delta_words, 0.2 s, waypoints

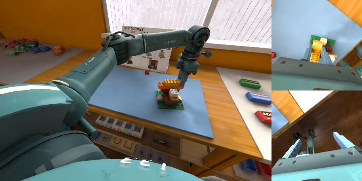R 454 115 -20, 0 100 0, 79 0 -61, 110. L 226 305 417, 0 100 0, -3 0 -100, 30. Base. Head 38 41. Camera 415, 0 66 75, 100 0 0

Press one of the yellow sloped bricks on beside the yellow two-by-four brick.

R right 0 L up 3 tipaway 0 open 12 B500500499 E500500
